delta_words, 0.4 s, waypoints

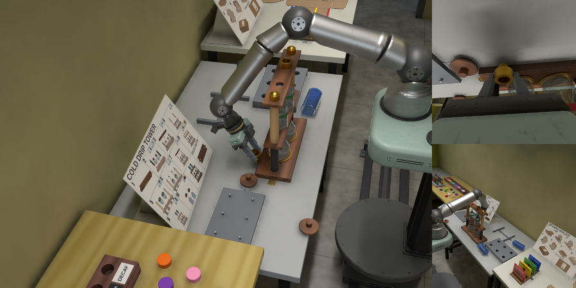R 41 1165 1220, 48 87 -15, 30 0 95, 41. Camera 1217, -6 67 74, 100 8 0

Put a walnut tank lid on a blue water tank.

R up 62 ccw 1 close 10
